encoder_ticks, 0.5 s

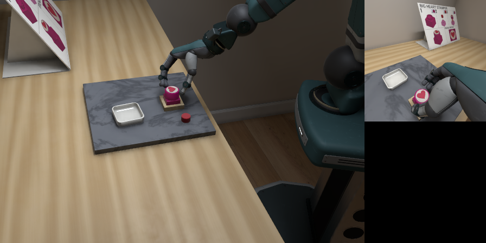R joints -7 -3 138 1 55, 506 90 75, 25 53 -81, 82 -56 -11, 49, tips 15 15 124, 21 79 126, 4 79 125. Torso joints 468. Camera 418 901 628, 5 -77 -64, -99 -11 5
1970,2010,3621,2056,2674,49,15,15,124,21,79,126,4,79,125,468

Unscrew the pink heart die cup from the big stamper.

1971,2030,3630,2027,2685,46,15,19,125,21,75,126,4,76,125,468
